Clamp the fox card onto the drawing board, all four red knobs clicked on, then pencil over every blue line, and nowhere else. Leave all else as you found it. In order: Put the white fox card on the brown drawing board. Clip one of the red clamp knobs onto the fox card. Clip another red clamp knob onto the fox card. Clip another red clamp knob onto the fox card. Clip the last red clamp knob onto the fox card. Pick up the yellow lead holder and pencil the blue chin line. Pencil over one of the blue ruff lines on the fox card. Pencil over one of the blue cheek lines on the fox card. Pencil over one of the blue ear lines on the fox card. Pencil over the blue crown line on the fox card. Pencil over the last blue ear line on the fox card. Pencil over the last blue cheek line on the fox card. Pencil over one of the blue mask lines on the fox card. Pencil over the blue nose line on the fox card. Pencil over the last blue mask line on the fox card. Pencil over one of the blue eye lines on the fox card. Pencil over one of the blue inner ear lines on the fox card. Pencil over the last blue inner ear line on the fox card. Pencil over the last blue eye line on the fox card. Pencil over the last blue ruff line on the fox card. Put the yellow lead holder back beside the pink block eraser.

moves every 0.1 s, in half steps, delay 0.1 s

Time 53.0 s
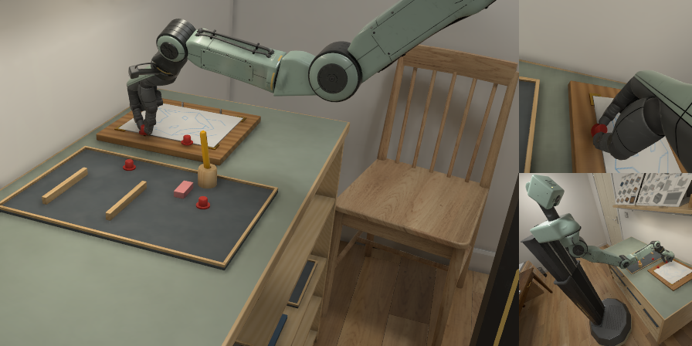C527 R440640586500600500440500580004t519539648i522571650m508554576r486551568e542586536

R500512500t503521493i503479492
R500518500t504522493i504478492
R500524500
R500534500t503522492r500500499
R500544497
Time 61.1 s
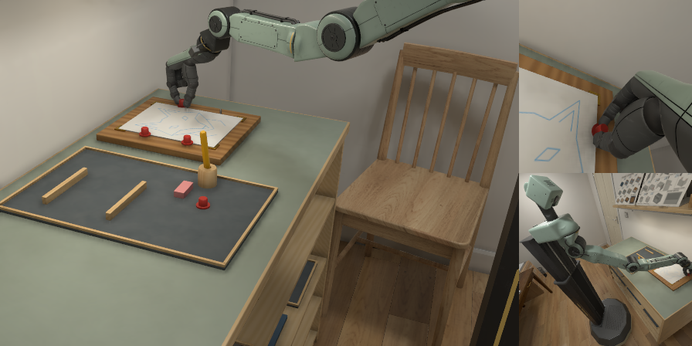C527 R457641635498600501422498563003t519540649i522570649m508554576r486552567e548574565

R504532496
R504516496
R503504494
R503494494
R501494496
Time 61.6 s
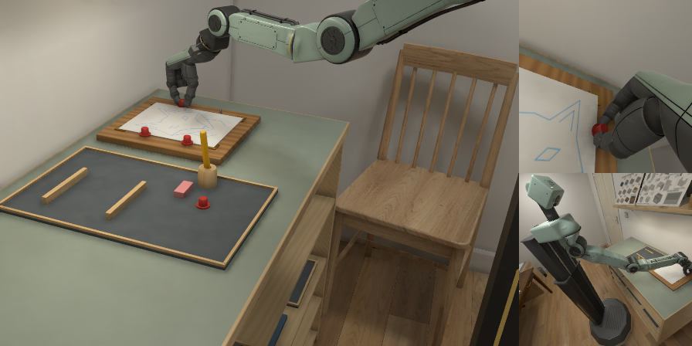C527 R457641635499600500422499563002t518541648i523571650m508554576r486552567e549576564

hold
hold
R501494499
R501492499
hold
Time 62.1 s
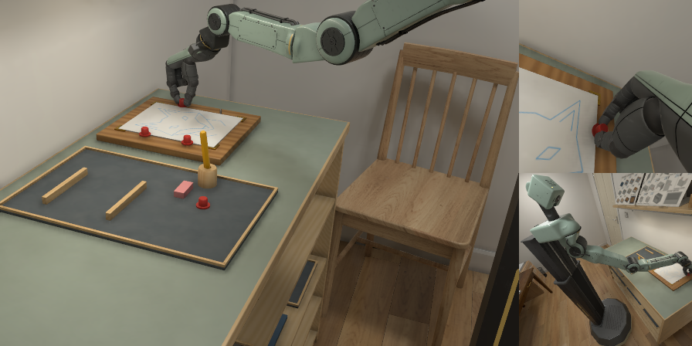C527 R457640635500600500422500563002t518541648i523572650m508554576r486552567e549576564

hold
hold
R500504500t502511497i501489496
R501508499t500501500i500500501
Rt500499500i500501500
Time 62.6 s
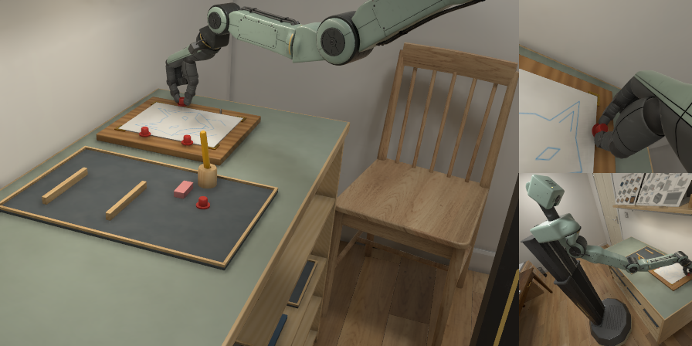C527 R457640635500600500422500563003t518541648i522572650m508554576r486552567e549576564

R500500500
R500488500t500499500i500500499
R500478500t500499500
R500474500t501495500i500504500m500500501r500500501
R500476500t502494500i499505500m500499506r500498505
